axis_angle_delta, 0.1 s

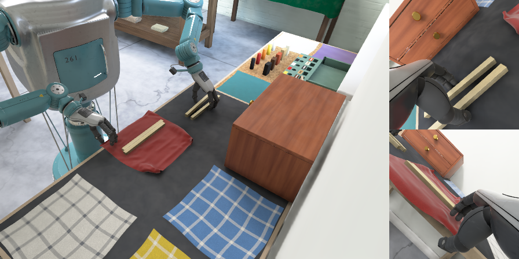R 444 -108 6, 43 11 -90, 87 24 44, 50, tips 15 14 124, 22 79 125, 4 79 125. L 535 293 15, 0 0 -100, -99 -14 0, 59, tips 15 -10 124, 21 -84 126, 4 -84 126. Base. Camera 1104 -426 687, -48 57 -67, 73 68 6

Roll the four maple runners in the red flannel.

right position: 0.0 0.0 0.0; gripper: 5.0; thumb: 0.0 0.0 0.0; index: 0.0 0.0 0.0; middle: 0.0 0.0 0.0
left position: 0.0 0.0 0.0; gripper: 4.9; thumb: 0.0 -0.6 0.0; index: 0.0 0.3 0.0; middle: 0.0 0.5 0.0
base: 0.0 0.0 0.0
